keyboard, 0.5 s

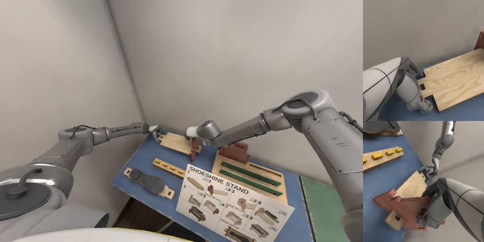R 79 652 478, 22 92 32, -92 9 38, 42, tips 14 21 134, 24 79 136, 6 80 135, -11 80 131. L -156 775 585, 43 88 -19, -40 0 -92, 52, tips 11 -4 134, 16 -98 136, 7 -47 80, -11 -44 71. Base. Camera 804, 0 71 70, 100 0 0

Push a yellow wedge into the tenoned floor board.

R> d2 r84 s17 k1 e3 j1 L> d10 r49 s38 i2 e12 j4 x25 thumb 3 -13 0 index 0 13 0
